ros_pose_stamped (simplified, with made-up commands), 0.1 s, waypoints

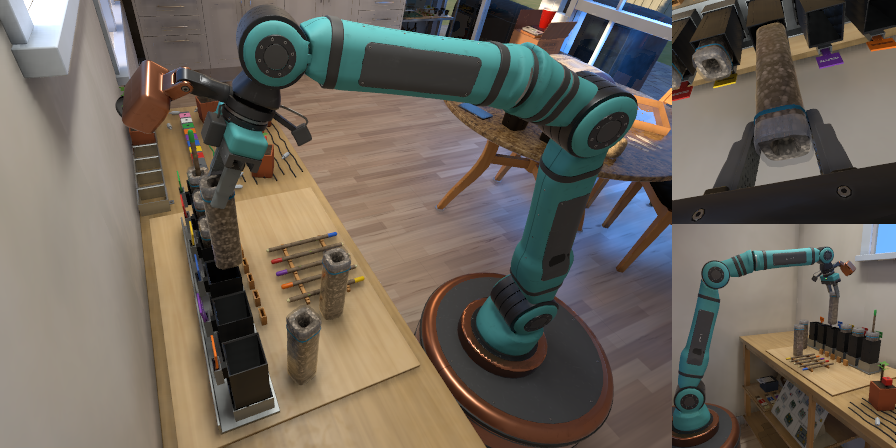R 825 151 1123, 39 14 -91, -34 94 0, 42. Camera 696 626 1490, -9 -74 -67, -100 5 8
pose: {position: {x: 0.8248, y: 0.1513, z: 1.1231}, orientation: {x: -0.167, y: 0.962, z: 0.038, w: 0.211}}
gripper: {position: 0.0416}

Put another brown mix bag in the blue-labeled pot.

pose: {position: {x: 0.8381, y: 0.1469, z: 1.1213}, orientation: {x: -0.161, y: 0.963, z: 0.036, w: 0.214}}
gripper: {position: 0.0394}
